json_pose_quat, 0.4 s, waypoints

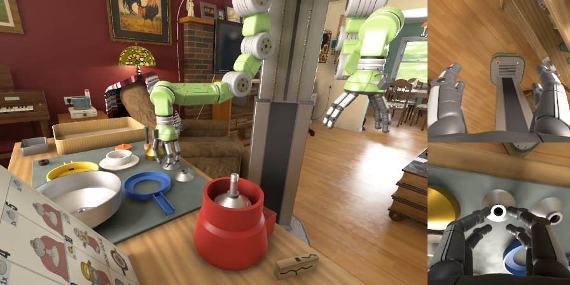R 293 -477 39, 0 1 -100, 59 81 1, 26, tips 18 -21 147, 18 21 147, -18 21 146, -18 -21 147. L 369 122 245, 0 0 -100, 0 -100 0, 126, tips 18 74 147, 18 -74 147, -18 -74 147, -18 74 147. Base. Camera 1024 -211 395, -93 -11 -34, -13 99 4
{"right": {"position": [0.293, -0.477, 0.039], "rotation": [0.002, -0.309, -0.951, -0.004], "gripper": 0.026, "thumb": [0.018, -0.021, 0.147], "index": [0.018, 0.021, 0.147], "middle": [-0.018, 0.021, 0.146], "ring": [-0.018, -0.021, 0.147]}, "left": {"position": [0.369, 0.122, 0.245], "rotation": [0.000, -1.000, 0.000, 0.001], "gripper": 0.126, "thumb": [0.018, 0.074, 0.147], "index": [0.018, -0.074, 0.147], "middle": [-0.018, -0.074, 0.147], "ring": [-0.018, 0.074, 0.147]}, "base": [0.000, 0.000, 0.000]}

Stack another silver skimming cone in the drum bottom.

{"right": {"position": [0.293, -0.477, 0.038], "rotation": [0.000, -0.309, -0.951, -0.002], "gripper": 0.022, "thumb": [0.018, -0.019, 0.146], "index": [0.018, 0.019, 0.146], "middle": [-0.018, 0.015, 0.146], "ring": [-0.018, -0.014, 0.147]}, "left": {"position": [0.369, 0.123, 0.245], "rotation": [-0.001, -1.000, 0.000, 0.001]}}
